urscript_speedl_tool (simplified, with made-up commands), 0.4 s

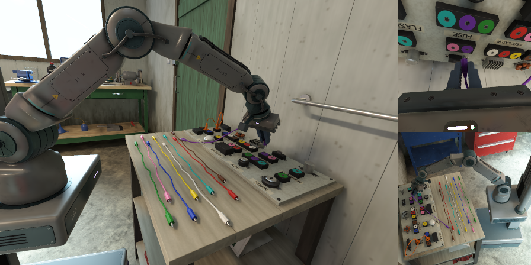R 263 216 628, 43 82 38, -70 4 72, 11. Base. Camera 318, 2 31 95, 100 -7 0

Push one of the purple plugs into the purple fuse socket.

speedl(in_tool([-0.012, 0.014, 0.088, -0.02, -0.11, 0.13]), a=5)
rq_move(254)
set_base([0.000, 0.000, 0.000])
